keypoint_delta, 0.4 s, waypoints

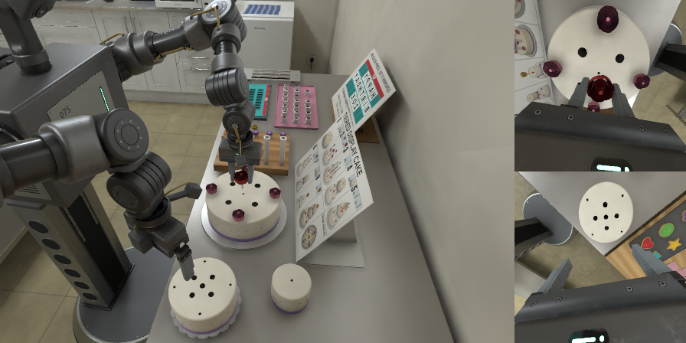R -180 535 348, 0 100 0, 82 0 -58, 110. L -45 614 669, -1 100 0, -98 -1 17, 41. Base. Camera 1579, 0 66 75, 100 0 0

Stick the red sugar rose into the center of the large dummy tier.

R500499501 L501506498506501499497500501 B500500500
